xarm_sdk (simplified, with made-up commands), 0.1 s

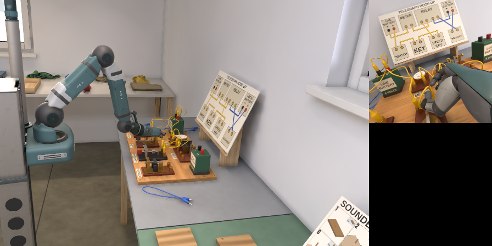R 601 144 88, 51 67 -53, 80 -60 0, 8, tips 18 31 106, 18 64 108, 6 44 74. Base. Camera 38 -1443 755, 39 86 -33, 92 -39 7
arm.set_servo_cartesian([601.2, 143.9, 87.8, 179.6, -57.9, 53.2])
arm.set_gripper_position(73)
arm.move_thumb(17.9, 30.6, 106.5)
arm.move_index(17.7, 63.9, 107.9)
arm.move_middle(6.4, 43.9, 73.6)
base.move(0.0, 0.0, 0.0)

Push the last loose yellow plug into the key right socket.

arm.set_servo_cartesian([601.2, 143.9, 88.4, 179.7, -58.0, 53.3])
arm.set_gripper_position(58)
arm.move_thumb(17.9, 32.5, 106.5)
arm.move_index(18.3, 61.2, 107.8)
arm.move_middle(6.4, 44.1, 73.3)
